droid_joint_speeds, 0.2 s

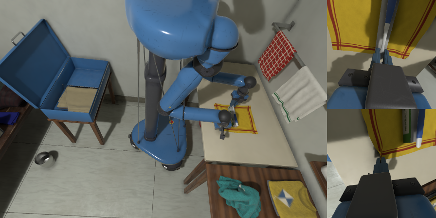R joints 9 -26 128 15 -84 -100, 344 -199 310, 34 21 -92, 94 0 34, 2. L joints -31 14 96 0 -110 -59, 452 -8 339, 0 0 -100, -100 0 0, 12. Torso joints 666. Base. Camera -110 -730 1215, 6 58 -81, 99 4 10

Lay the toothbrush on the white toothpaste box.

[0.00, 0.00, 0.00, 0.00, 0.00, 0.00, 1.00, -0.02, -0.01, -0.07, 0.00, 0.08, 0.02, 0.92, 0.000, 0.000, 0.000, 0.00]
